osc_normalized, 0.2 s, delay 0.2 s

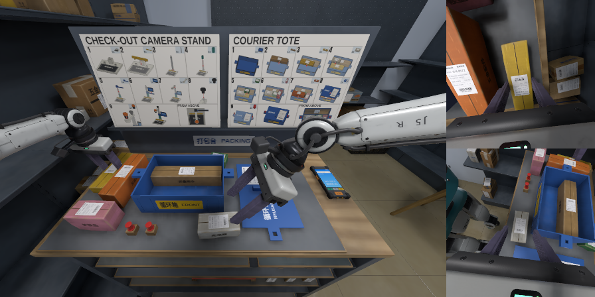R 377 -30 140, -4 53 -85, 100 8 0, 69. L 608 473 41, 14 -1 -99, 6 100 0, 58. Base. Head 0 38. Camera 156 0 506, 79 0 -62, 0 -100 0

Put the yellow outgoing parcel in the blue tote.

[0.000, 0.000, 0.000, 0.000, 0.000, 0.000, -0.07, -0.017, -0.041, 0.239, 0.014, 0.001, -0.053, 0.24, 0.000, 0.000, 0.000, 0.000, 0.000]
